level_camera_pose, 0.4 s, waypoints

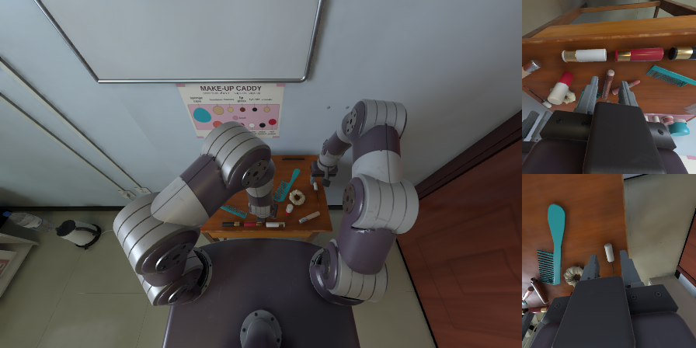R 251 730 432, 0 100 0, 100 0 0, 40. L 17 725 285, 7 96 26, -97 0 25, 40. Base. Head 0 57. Camera 1550, 0 84 54, 100 0 0
R563682358500600500600500500040 L504681321507596526403500525040 B500500500 E500500

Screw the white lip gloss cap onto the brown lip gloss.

R562692359500600499600500500040 L504691324 E501500
